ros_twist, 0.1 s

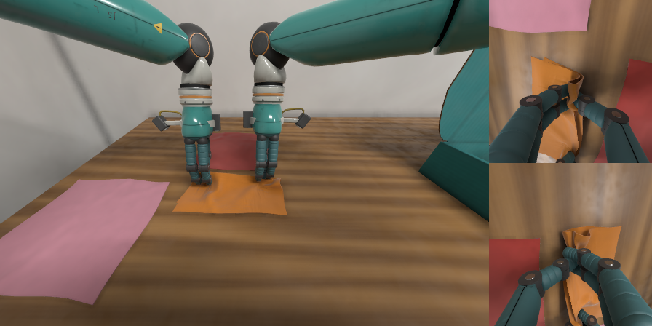R 481 -43 827, -24 1 -97, -97 0 24, 0, tips 0 2 142, 12 -2 144, -12 4 147. L 470 88 825, -25 0 -97, 97 0 -25, 0, tips 0 8 146, 12 -2 147, -12 -4 147. Base. Head 0 35. Camera 196 0 1055, 82 0 -57, 0 -100 0

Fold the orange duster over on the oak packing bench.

right_twist: {linear: {x: 0.019, y: -0.004, z: 0.000}, angular: {x: 0.00, y: 0.00, z: 0.00}}
right_gripper: {position: 0.016}
right_thumb: {thumb_x: 0.000, thumb_y: -0.130, thumb_z: 0.019}
right_index: {index_x: 0.000, index_y: 0.105, index_z: 0.010}
right_middle: {middle_x: 0.000, middle_y: 0.120, middle_z: 0.020}
left_twist: {linear: {x: 0.025, y: 0.000, z: 0.001}, angular: {x: 0.00, y: 0.00, z: 0.00}}
left_gripper: {position: 0.016}
left_thumb: {thumb_x: 0.000, thumb_y: 0.122, thumb_z: 0.030}
left_index: {index_x: 0.000, index_y: -0.120, index_z: 0.020}
left_middle: {middle_x: 0.000, middle_y: -0.110, middle_z: 0.020}
cmd_vel: {linear: {x: 0.000, y: 0.000}, angular: {z: 0.00}}
head: {pan: 0.00, tilt: 0.00}
